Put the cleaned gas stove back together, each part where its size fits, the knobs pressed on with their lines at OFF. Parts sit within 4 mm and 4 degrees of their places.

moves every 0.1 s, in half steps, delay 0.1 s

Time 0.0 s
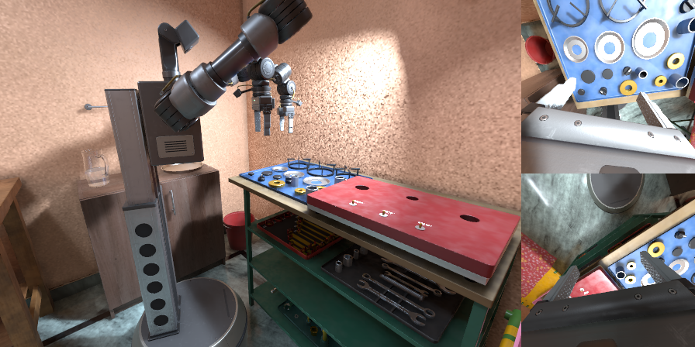C517 R501529474500600500473500596110e516450414 L534541573500600500527500404110e478460598

hold
R500496500 L500496500
R500484500e500484500 L500484500e500484500
R500468500e500468500 L500468500e500468500
R500452500e500454500 L498452499e500454500
R498442499e496448499 L498442499e499448498
R498440499e494446498 L498442499e499446498
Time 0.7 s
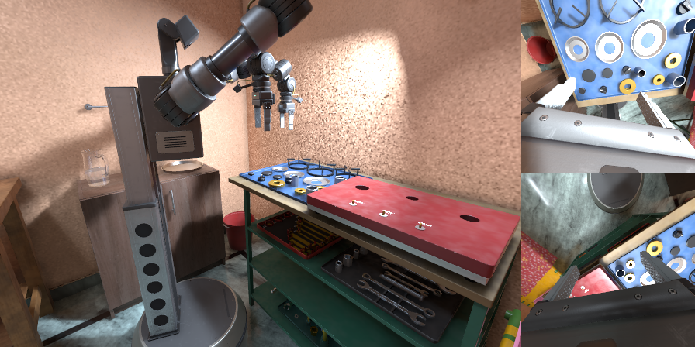C517 R501522474500600500473500596110e515443414 L534535573500600500527500404110e478453598

R498448499e498450499 L500448500e499450498
R500454500e500454500 L500454500e500454500
R502456501e502454501 L500454500e500454500
R502454501e500452500 L500454500e500454500
R498454499e500454500 L500454500e500454500
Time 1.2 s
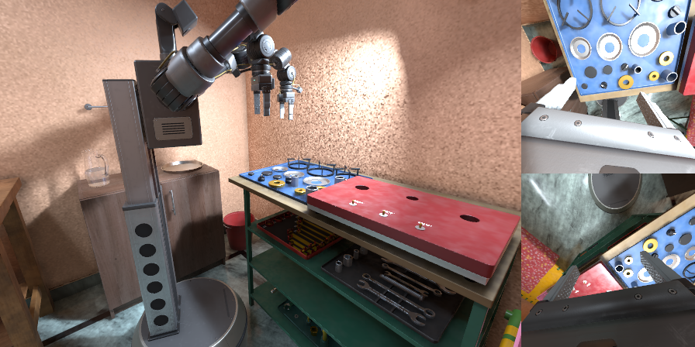C517 R501511474500600500473500596110e515433414 L534523573500600500527500404110e477443598

R498456499e502456501 L500456500e500456500
R498456499e502456501 L500456500e500456500
R500462500e504458501 L500460500e501458502
R500474500e505466504 L500474500e503468503
R500488500
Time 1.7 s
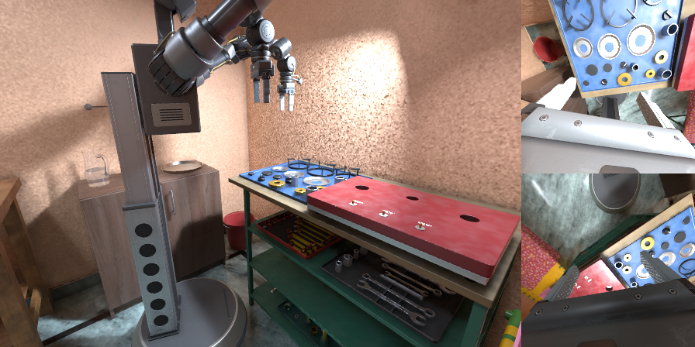C517 R501500474500600500473500596110e515421414 L534512573500600500527500404110e478431598

hold
hold
hold
hold
hold
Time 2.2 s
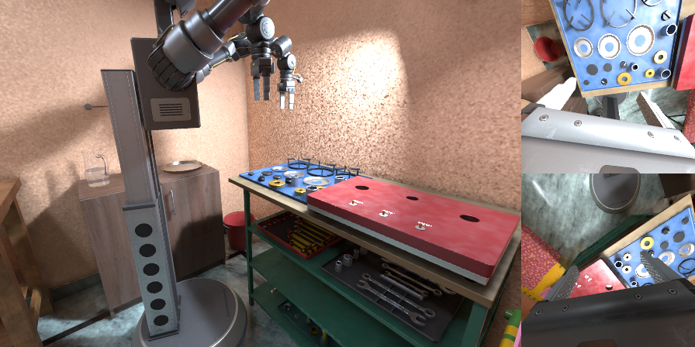C517 R501499474500600500473500596110e516420414 L534512573500600500527500404110e478431598

B503500507
B510500522
L501500502 B519501541
R506502508 L503504509 B526501556
R508502513 B531502565
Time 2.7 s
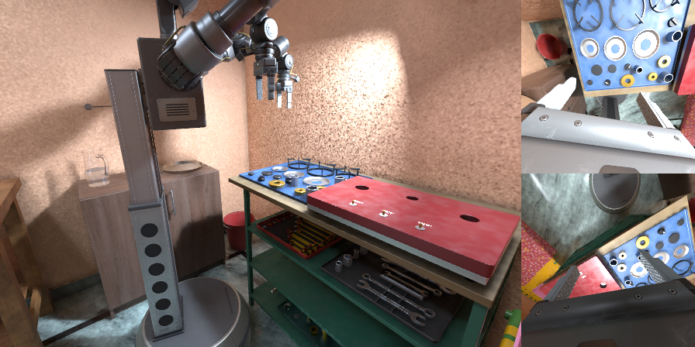C517 R508499485500600501463499593110e529420428 L530511587500600501536500407110e473431607

B532502567
B530502565
B525501555
B518501540
B510500522
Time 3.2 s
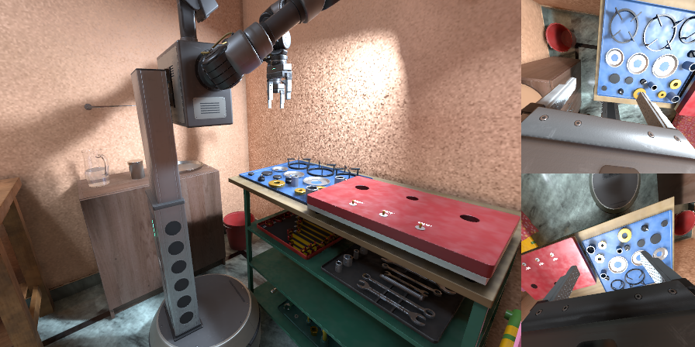C517 R520499514500600500445500583110e552420460 L521512618500600500555500416110e460431624

R497498491 L498496492
L501496491
hold
hold
R500500503
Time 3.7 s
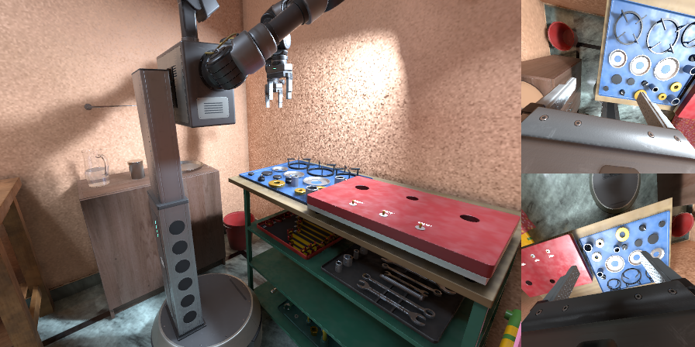C517 R520499514500600500444500583110e553420462 L520511617500600500556500417110e459431624

hold
hold
hold
hold
hold
